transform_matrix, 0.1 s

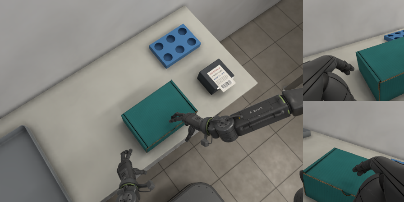R 464 -98 162, 7 49 -87, 100 0 7, 81, tips 12 -9 104, 20 87 105, 5 89 105, -8 34 56, -18 33 50. L 463 107 161, 7 -50 -86, -100 -2 -7, 81, tips 13 9 103, 20 -88 105, 6 -88 105, -8 -33 55, -18 -33 50. Base. Camera 350 128 1139, 26 -20 -94, -59 -80 1
right matrix: -0.034 0.997 0.067 0.464 0.871 -0.003 0.491 -0.098 0.490 0.075 -0.869 0.162; gripper: 0.081; thumb: 0.012 -0.009 0.104; index: 0.020 0.087 0.105; middle: 0.005 0.089 0.105; ring: -0.008 0.034 0.056; little: -0.018 0.033 0.050
left matrix: -0.017 -0.998 0.068 0.463 -0.863 -0.020 -0.505 0.107 0.505 -0.068 -0.861 0.161; gripper: 0.081; thumb: 0.013 0.009 0.103; index: 0.020 -0.088 0.105; middle: 0.006 -0.088 0.105; ring: -0.008 -0.033 0.055; little: -0.018 -0.033 0.050
base: 0.000 0.000 0.000

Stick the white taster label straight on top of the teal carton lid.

right matrix: -0.032 0.998 0.062 0.469 0.866 -0.004 0.500 -0.108 0.499 0.070 -0.864 0.158; ring: -0.009 0.034 0.055; little: -0.017 0.033 0.049
left matrix: -0.015 -0.998 0.064 0.468 -0.869 -0.019 -0.495 0.096 0.495 -0.063 -0.867 0.160; thumb: 0.013 0.010 0.104; index: 0.020 -0.087 0.105
base: 0.001 -0.002 -0.001
